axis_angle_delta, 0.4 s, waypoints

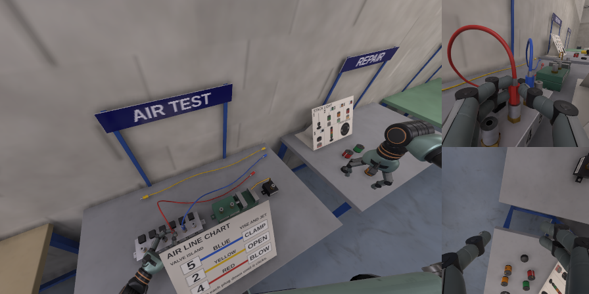R 411 -587 326, 0 -8 -100, 80 59 -5, 69, tips 0 -44 146, 12 42 147, -12 42 147. L 358 182 94, 84 -55 1, -55 -84 -4, 7, tips 0 12 144, 12 -12 146, -12 -14 146. Base. Camera 129 -11 859, 69 -7 -72, -10 -99 0

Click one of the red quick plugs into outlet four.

right position: 0.0 0.0 0.0; rotation: -0.15 0.99 -0.05 0.1; gripper: 6.9; thumb: 0.0 0.0 0.0; index: 0.0 0.0 0.0; middle: 0.0 0.0 0.0
left position: -0.1 0.1 -1.6; rotation: 0.56 0.82 0.10 1.4; gripper: 0.0; thumb: 0.0 -2.7 -1.6; index: 0.0 2.2 -1.1; middle: 0.0 2.3 -1.1
base: 0.0 0.0 0.0
